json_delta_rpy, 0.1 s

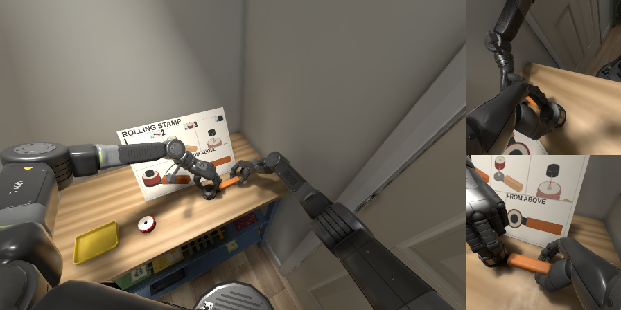R 534 111 18, -37 42 -83, 76 65 0, 22, tips 15 29 124, 23 66 125, 7 66 125, -11 43 56, -22 42 50. L 448 209 55, 0 0 -100, -19 98 0, 37, tips 15 -21 124, 24 -73 125, 7 -73 125, -10 -40 66, -21 -39 59. Base. Camera 72 20 660, 68 15 -71, 22 -98 0

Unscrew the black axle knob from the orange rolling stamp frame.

{"right": {"grip": 0.08}, "left": {"rotation": {"roll": 0.0, "pitch": 0.1, "yaw": -11.1}, "grip": 0.39}}
